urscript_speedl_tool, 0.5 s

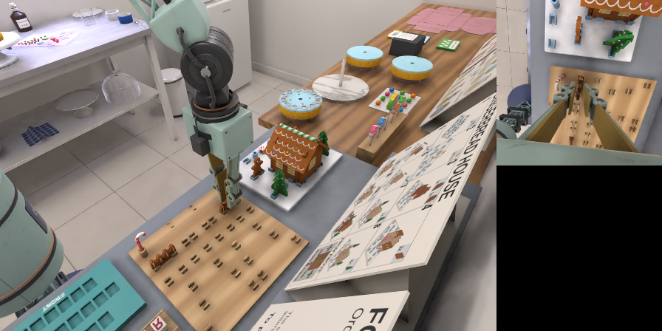R -79 542 491, 0 100 0, 73 0 -68, 18. Base. Camera 1494, -4 67 74, 100 6 0

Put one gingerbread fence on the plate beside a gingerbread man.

speedl(in_tool([0.000, -0.001, 0.012, 0.00, 0.00, 0.00]), a=5)
rq_move(244)
set_base([0.000, 0.000, 0.000])
